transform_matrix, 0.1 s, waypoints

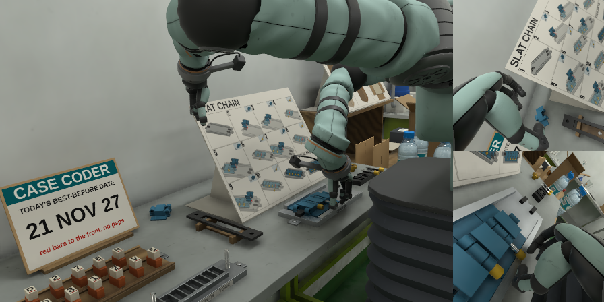R 268 19 16, 2 0 -100, 1 -100 0, 12, tips 14 21 90, 15 55 92, 6 37 57. L 463 268 242, -1 0 -100, -82 57 0, 33, tips 13 -8 92, 13 -70 92, 5 -36 62. Base. Camera -141 850 395, 66 -71 -25, -74 -67 -5
right matrix: 1.000 0.008 0.016 0.268 0.008 -1.000 0.002 0.019 0.016 -0.002 -1.000 0.016; gripper: 0.012; thumb: 0.014 0.021 0.090; index: 0.015 0.055 0.092; middle: 0.006 0.037 0.057
left matrix: -0.574 -0.819 -0.005 0.463 -0.819 0.574 -0.001 0.268 0.004 0.004 -1.000 0.242; gripper: 0.033; thumb: 0.013 -0.008 0.092; index: 0.013 -0.070 0.092; middle: 0.005 -0.036 0.062
base: 0.000 0.000 0.000

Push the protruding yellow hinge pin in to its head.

right matrix: 0.999 0.017 0.028 0.261 0.017 -1.000 0.002 0.007 0.028 -0.001 -1.000 0.016; thumb: 0.014 0.022 0.091; index: 0.014 0.055 0.092; middle: 0.006 0.037 0.062
left matrix: -0.574 -0.819 -0.001 0.463 -0.819 0.574 -0.007 0.268 0.006 -0.003 -1.000 0.242; thumb: 0.013 -0.007 0.092
